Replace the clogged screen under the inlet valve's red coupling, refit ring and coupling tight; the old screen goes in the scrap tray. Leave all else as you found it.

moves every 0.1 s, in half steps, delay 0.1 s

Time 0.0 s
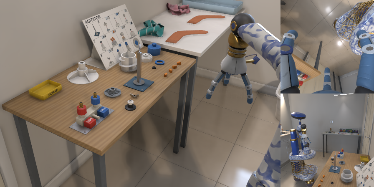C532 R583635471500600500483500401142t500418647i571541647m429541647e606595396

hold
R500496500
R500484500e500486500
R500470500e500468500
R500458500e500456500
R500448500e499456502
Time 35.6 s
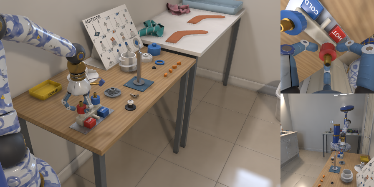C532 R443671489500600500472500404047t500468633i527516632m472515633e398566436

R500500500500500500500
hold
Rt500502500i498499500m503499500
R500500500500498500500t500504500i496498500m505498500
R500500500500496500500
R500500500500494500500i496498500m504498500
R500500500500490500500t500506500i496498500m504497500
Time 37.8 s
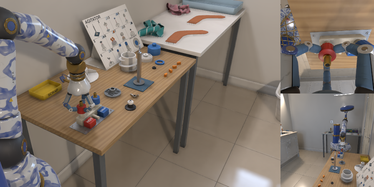C532 R442672489500600499578501563033t500476632i521511632m478511632e411563430

R501498501500386500500
R501498501500384500500
R501498501501384499500
R501496501500386497500i483493490
R501496501500386497500
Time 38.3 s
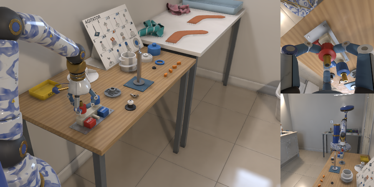C532 R442671489500600500485500599033t500476632i522511632m478511632e414562428

R501496501499386499500
R501496501500384500500
R501496501500386500500
R500496500500386500500
R500496500500386497500
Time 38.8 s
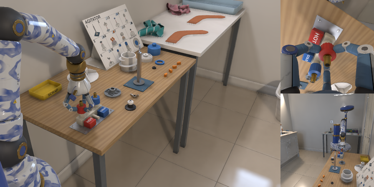C532 R442671489500600500408500538033t500476632i521512632m478511632e416562427

R500496500500384497500
R500496500499386499500
R500498500499386499500
R500498500500386500500
R499498499500392500500
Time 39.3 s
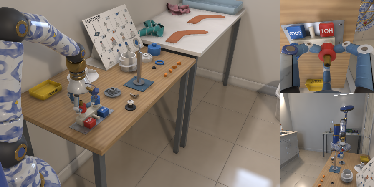C532 R442670489500600500427500432033t500476632i521512632m478511632e418562426

R501498499500430500500
hold
R500500500500496500500
hold
hold
R500492500
